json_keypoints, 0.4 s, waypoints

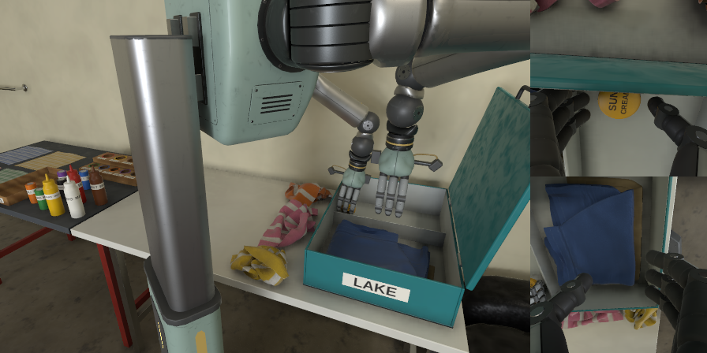R 399 -124 254, 1 0 -100, -81 -58 -1, 60, tips 0 -40 145, 23 38 147, 0 38 147, -23 38 146. L 565 171 65, -6 10 -99, 82 57 1, 66, tips 0 43 145, 23 -40 147, 0 -41 147, -23 -41 147. Base. Camera -235 -583 648, 46 79 -41, 86 -51 -1
{"right": {"points": [398.3, -124.0, 374.3, 431.8, -100.9, 254.5, 367.0, -147.5, 254.0], "thumb": [0.0, -39.5, 144.9], "index": [23.0, 38.0, 146.6], "middle": [0.0, 37.9, 146.6], "ring": [-23.0, 38.0, 146.5]}, "left": {"points": [571.8, 159.2, 184.5, 599.9, 195.7, 65.6, 529.3, 146.7, 65.0], "thumb": [0.0, 42.9, 144.9], "index": [23.0, -40.5, 146.8], "middle": [0.0, -40.7, 146.5], "ring": [-23.0, -40.6, 146.6]}, "base": [0.0, 0.0, 0.000]}

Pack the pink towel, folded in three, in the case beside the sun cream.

{"right": {"points": [398.2, -123.5, 374.4, 432.1, -100.1, 254.6, 366.6, -147.3, 254.1], "thumb": [0.0, -39.8, 145.0], "index": [23.0, 37.7, 146.9], "middle": [0.0, 38.2, 146.6], "ring": [-23.0, 37.9, 146.5]}, "left": {"points": [521.9, 183.6, 343.1, 558.0, 207.6, 223.3, 487.7, 158.9, 222.9], "thumb": [0.0, 42.4, 144.9], "index": [23.0, -40.8, 146.8], "middle": [0.0, -41.6, 146.5], "ring": [-23.0, -40.3, 146.6]}, "base": [-0.1, 0.1, 0.001]}
